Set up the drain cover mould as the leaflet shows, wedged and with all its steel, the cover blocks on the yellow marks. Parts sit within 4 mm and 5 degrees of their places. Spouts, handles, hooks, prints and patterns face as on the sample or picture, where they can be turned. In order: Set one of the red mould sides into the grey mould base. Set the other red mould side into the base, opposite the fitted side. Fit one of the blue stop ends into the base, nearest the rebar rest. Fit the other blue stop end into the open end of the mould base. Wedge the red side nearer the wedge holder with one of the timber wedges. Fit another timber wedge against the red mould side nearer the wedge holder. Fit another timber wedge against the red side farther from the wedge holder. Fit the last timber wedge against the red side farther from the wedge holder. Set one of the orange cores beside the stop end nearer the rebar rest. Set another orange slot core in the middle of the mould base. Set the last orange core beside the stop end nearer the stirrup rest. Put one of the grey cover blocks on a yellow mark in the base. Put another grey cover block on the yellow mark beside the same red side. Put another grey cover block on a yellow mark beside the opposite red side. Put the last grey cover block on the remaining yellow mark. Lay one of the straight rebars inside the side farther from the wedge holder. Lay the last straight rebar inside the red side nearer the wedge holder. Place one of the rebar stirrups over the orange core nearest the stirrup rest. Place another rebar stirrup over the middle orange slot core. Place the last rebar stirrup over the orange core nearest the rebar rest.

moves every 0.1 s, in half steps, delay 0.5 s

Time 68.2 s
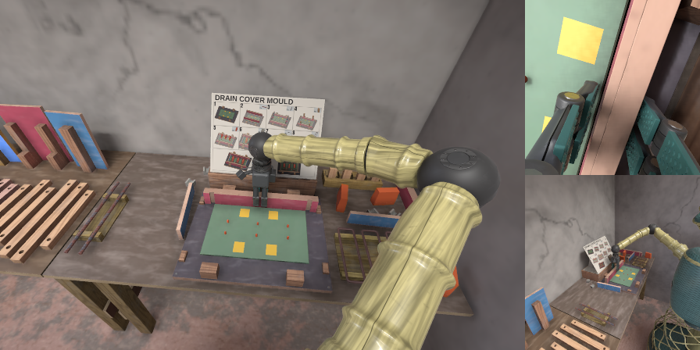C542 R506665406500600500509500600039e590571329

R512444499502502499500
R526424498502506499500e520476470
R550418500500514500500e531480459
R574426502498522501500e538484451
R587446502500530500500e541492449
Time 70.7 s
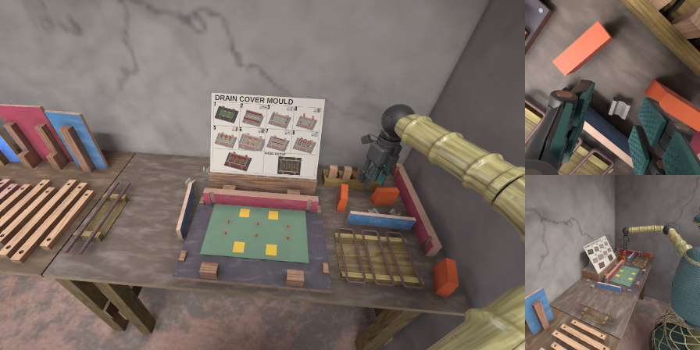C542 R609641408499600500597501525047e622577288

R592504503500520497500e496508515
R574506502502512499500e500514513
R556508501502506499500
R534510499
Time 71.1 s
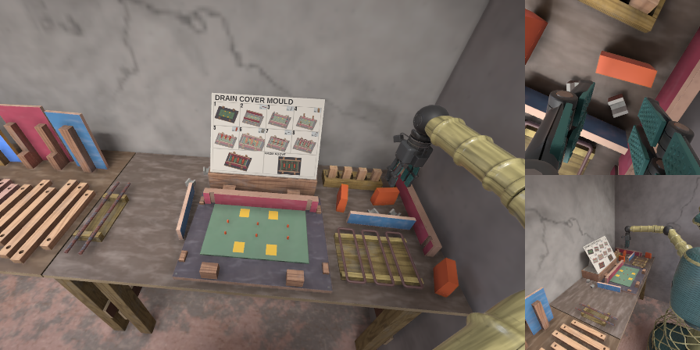C542 R633641408500600500600500498047e623579288

R516508501
hold
hold
hold
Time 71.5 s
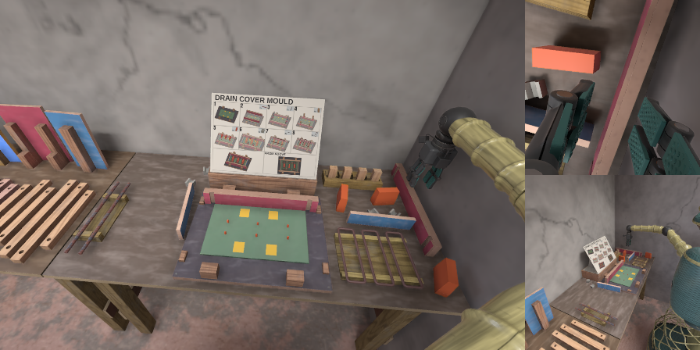C542 R651643408499600501599501488047e622581290

R493496500
R493500500499500498493
R494510499
R496522498
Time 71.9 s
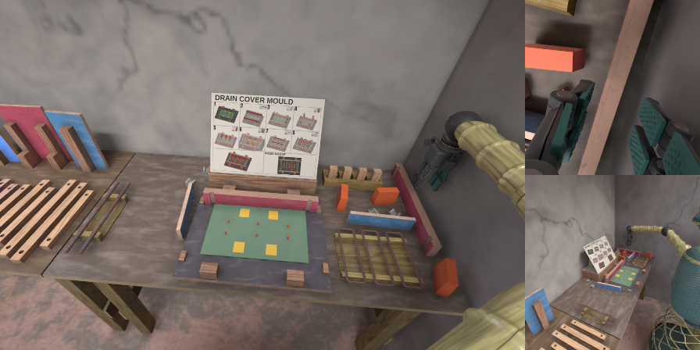C542 R653645408500600501599500488047e622581291

R498548497
R500568497500502500500
R502578496e506538508
R503574498e504534509
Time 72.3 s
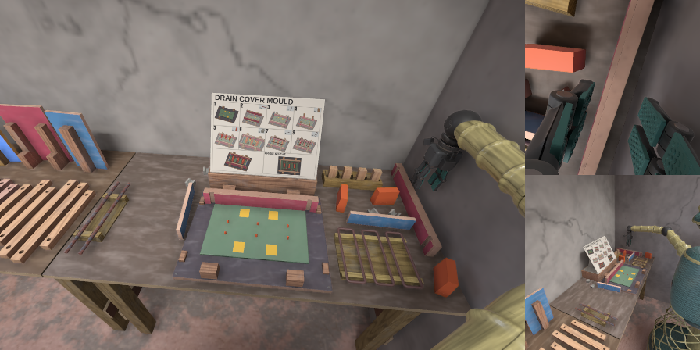C542 R653645408501600500599499488039e622580291

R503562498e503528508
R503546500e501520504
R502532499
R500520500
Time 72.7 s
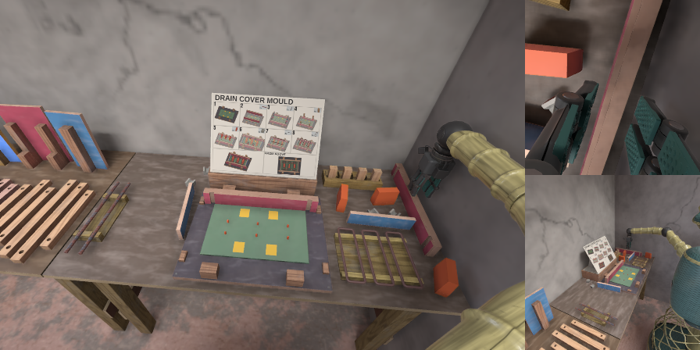C542 R652657408501600500599499487040e623585292

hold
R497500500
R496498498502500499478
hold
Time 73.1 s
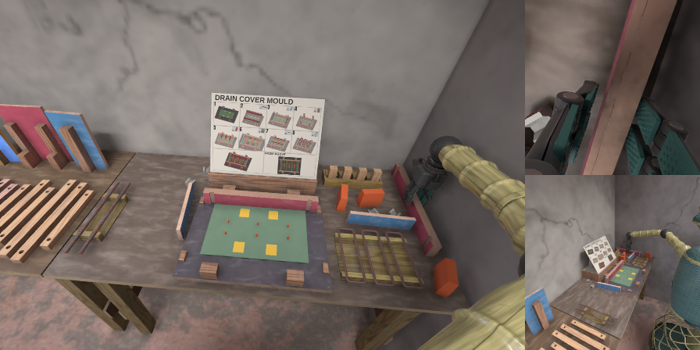C542 R653668408501600500599499487040e623589293

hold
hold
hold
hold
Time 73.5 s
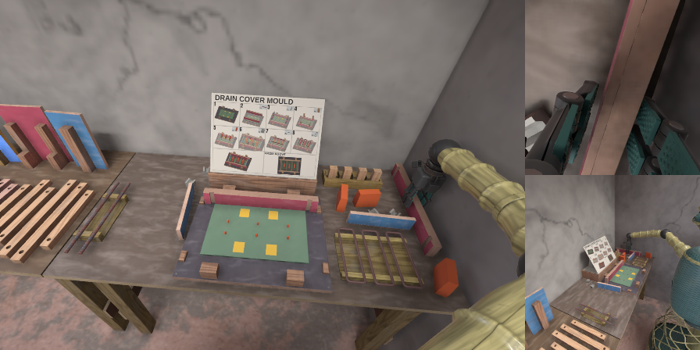C542 R653670408501600501599499487034e623589293

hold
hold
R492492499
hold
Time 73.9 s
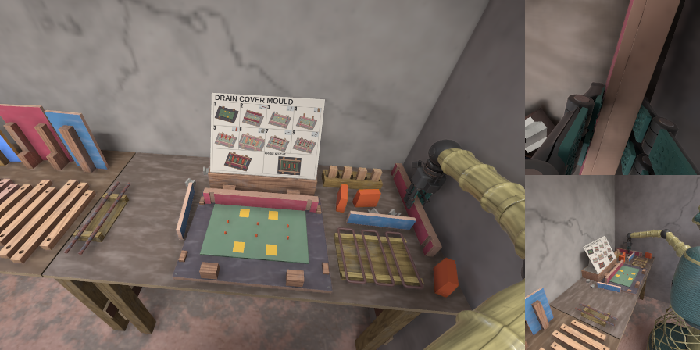C542 R653670408501600501599499487027e624588292

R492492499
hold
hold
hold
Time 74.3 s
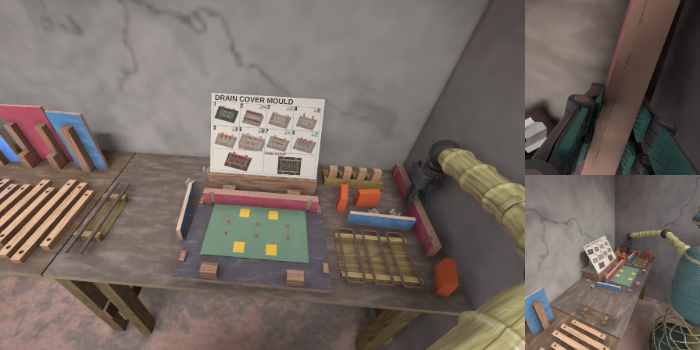C542 R653670408501600501599499487027e624588292

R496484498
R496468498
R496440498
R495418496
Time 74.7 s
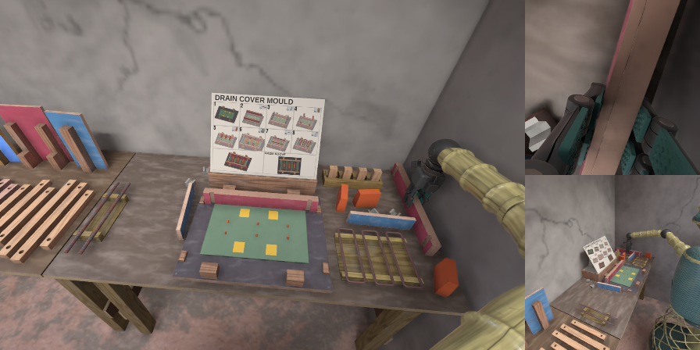C542 R652669408501600501599499487027e624588292

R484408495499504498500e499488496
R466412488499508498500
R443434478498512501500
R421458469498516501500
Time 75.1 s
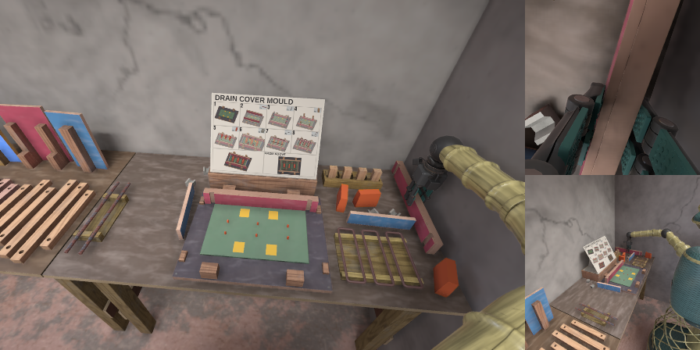C542 R652661408501600501599499487027e624585291

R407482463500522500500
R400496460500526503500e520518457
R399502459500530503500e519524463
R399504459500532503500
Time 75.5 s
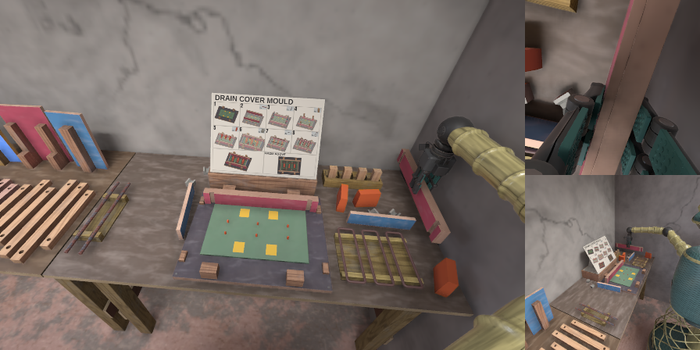C542 R644645405501600500598499480027e624580286

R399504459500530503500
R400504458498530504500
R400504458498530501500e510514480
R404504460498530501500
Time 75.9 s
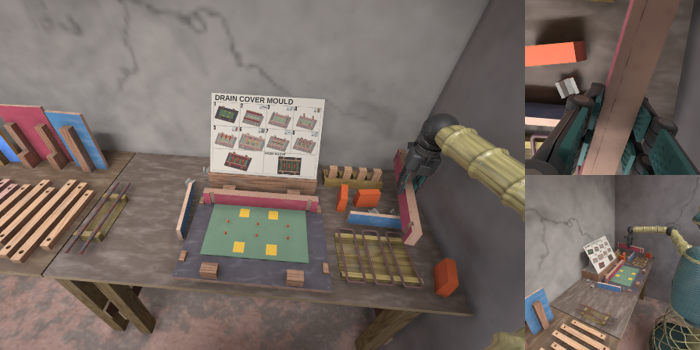C542 R626643397502600501593499463027e628581277

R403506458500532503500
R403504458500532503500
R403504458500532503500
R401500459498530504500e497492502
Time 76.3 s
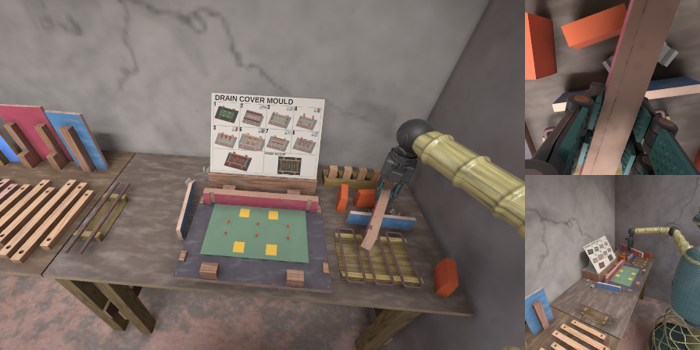C542 R604643389502600501582499442027e630582272

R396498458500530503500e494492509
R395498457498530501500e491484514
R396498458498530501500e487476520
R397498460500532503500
